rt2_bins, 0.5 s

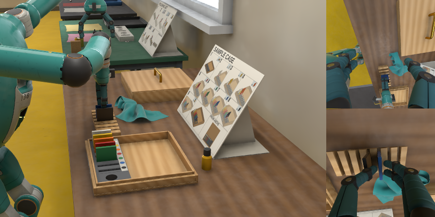R 413 13 78, -2 6 -100, -22 97 7, 13, tips 0 -16 145, 12 14 147, -12 14 147. L 365 298 277, 1 0 -100, 100 0 1, 110, tips 0 64 146, 12 -63 146, -12 -63 146. Base. Camera 610 -1466 638, 1 93 -36, 100 -1 0

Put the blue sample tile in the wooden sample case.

0 128 128 128 128 128 128 255 128 130 128 128 124 128 128 126 128 128 128 128 128 128 128 32 128 128 128 128 128 128 128 128 128 128 128 128
